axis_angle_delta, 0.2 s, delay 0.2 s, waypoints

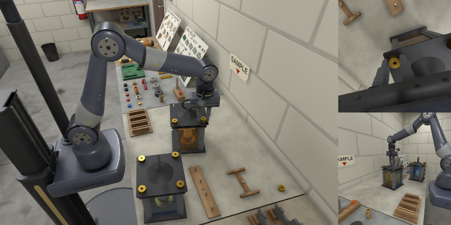R 534 -41 1054, 0 0 -100, -97 24 0, 24. Base. Camera 257 -685 1652, 16 76 -63, 97 -24 -5

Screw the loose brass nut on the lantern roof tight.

position: 0.0 0.1 -0.1; rotation: 0.00 0.00 -1.00 55.0; gripper: 0.1
base: 0.0 0.0 0.0
